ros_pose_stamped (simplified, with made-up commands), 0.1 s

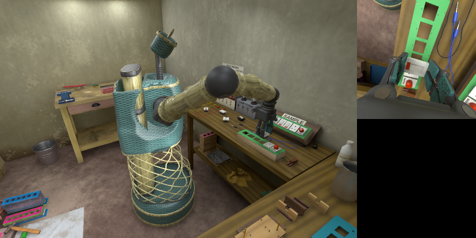R 648 -324 856, 1 0 -100, 92 40 1, 51. Base. Camera 87 -1261 1444, 5 89 -44, 100 -8 -4
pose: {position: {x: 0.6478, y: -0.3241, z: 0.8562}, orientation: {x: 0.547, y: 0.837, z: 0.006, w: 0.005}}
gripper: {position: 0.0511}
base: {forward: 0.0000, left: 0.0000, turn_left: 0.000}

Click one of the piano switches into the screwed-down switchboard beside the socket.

pose: {position: {x: 0.6472, y: -0.3231, z: 0.8479}, orientation: {x: 0.541, y: 0.841, z: 0.000, w: -0.004}}
gripper: {position: 0.0377}
